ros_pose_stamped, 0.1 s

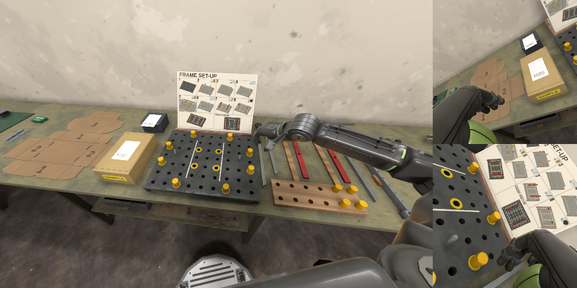R 489 -282 950, 14 -12 -98, 93 36 9, 30, tips 15 24 124, 24 70 125, 7 70 125, -10 40 66, -22 39 59. L 300 430 1179, 0 0 -100, -100 0 0, 96, tips 15 12 123, 21 -106 124, 4 -106 125, -13 -107 122, -28 -104 102. Base. Head -10 45. Camera 99 -15 1389, 70 -12 -71, -18 -98 0
right_pose: {position: {x: 0.4886, y: -0.2820, z: 0.9501}, orientation: {x: 0.564, y: 0.821, z: -0.009, w: 0.089}}
right_gripper: {position: 0.0304}
right_thumb: {thumb_x: 0.0146, thumb_y: 0.0243, thumb_z: 0.1239}
right_index: {index_x: 0.0238, index_y: 0.0696, index_z: 0.1252}
right_middle: {middle_x: 0.0066, middle_y: 0.0698, middle_z: 0.1251}
right_ring: {ring_x: -0.0100, ring_y: 0.0403, ring_z: 0.0659}
right_little: {little_x: -0.0216, little_y: 0.0392, little_z: 0.0590}
left_pose: {position: {x: 0.3003, y: 0.4298, z: 1.1793}, orientation: {x: -0.707, y: 0.707, z: 0.000, w: 0.001}}
left_gripper: {position: 0.0960}
left_thumb: {thumb_x: 0.0151, thumb_y: 0.0120, thumb_z: 0.1231}
left_index: {index_x: 0.0211, index_y: -0.1057, index_z: 0.1242}
left_middle: {middle_x: 0.0040, middle_y: -0.1062, middle_z: 0.1253}
left_ring: {ring_x: -0.0125, ring_y: -0.1069, ring_z: 0.1215}
left_little: {little_x: -0.0281, little_y: -0.1044, little_z: 0.1022}
base: {forward: 0.0000, left: 0.0000, turn_left: 0.000}
head: {pan: -0.176, tilt: 0.784}

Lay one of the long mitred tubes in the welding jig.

right_pose: {position: {x: 0.4889, y: -0.2822, z: 0.9499}, orientation: {x: 0.564, y: 0.821, z: -0.009, w: 0.089}}
right_gripper: {position: 0.0305}
right_thumb: {thumb_x: 0.0148, thumb_y: 0.0240, thumb_z: 0.1240}
right_index: {index_x: 0.0238, index_y: 0.0697, index_z: 0.1252}
right_ring: {ring_x: -0.0100, ring_y: 0.0403, ring_z: 0.0654}
right_little: {little_x: -0.0213, little_y: 0.0392, little_z: 0.0590}
left_pose: {position: {x: 0.3006, y: 0.4292, z: 1.1794}, orientation: {x: -0.707, y: 0.707, z: 0.000, w: 0.000}}
base: {forward: -0.0048, left: -0.0535, turn_left: 0.093}
head: {pan: -0.175, tilt: 0.784}
